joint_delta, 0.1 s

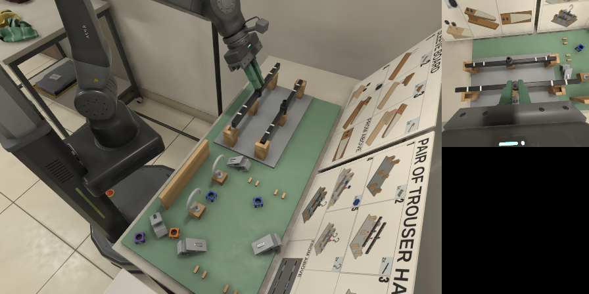R joints 32 18 100 -30 43 61, 396 -365 159, 14 -48 -86, -96 -27 0, 12. Torso joints 380. Base. Camera -84 -746 630, 40 48 -78, 72 -69 -5

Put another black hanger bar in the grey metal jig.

R471506534472478559488 B500500500
